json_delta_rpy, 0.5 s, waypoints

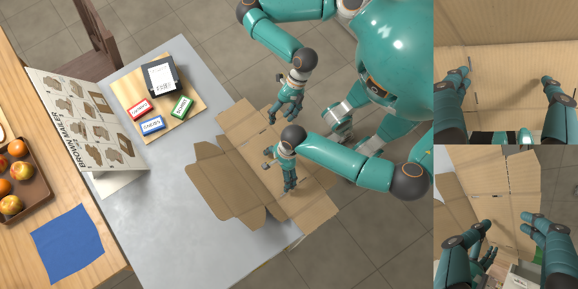R 463 -92 862, 41 17 -90, -91 8 -40, 50, tips 0 -34 146, 12 33 147, -12 33 147. L 566 38 815, 15 1 -99, -7 -100 -2, 125, tips 0 72 146, 12 -70 147, -12 -70 147. Base. Camera 850 293 2018, -13 -34 -93, -84 54 -8

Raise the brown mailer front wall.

{"right": {"position": {"x": -36.4, "y": 53.0, "z": -67.4}, "rotation": {"roll": -10.7, "pitch": -4.2, "yaw": 2.1}, "grip": 0.40, "thumb": {"thumb_x": 0.0, "thumb_y": -0.3, "thumb_z": 0.0}, "index": {"index_x": 0.0, "index_y": 0.2, "index_z": 0.0}, "middle": {"middle_x": 0.0, "middle_y": 0.2, "middle_z": 0.0}}, "left": {"position": {"x": -0.5, "y": -0.2, "z": -21.8}, "rotation": {"roll": 0.1, "pitch": 4.7, "yaw": 0.4}, "grip": 1.00, "thumb": {"thumb_x": 0.0, "thumb_y": 0.8, "thumb_z": -0.8}, "index": {"index_x": 0.0, "index_y": 0.0, "index_z": 0.1}, "middle": {"middle_x": 0.0, "middle_y": 0.0, "middle_z": 0.1}}, "base": {"forward": 0.0, "left": 0.2, "turn_left": 0.0}}
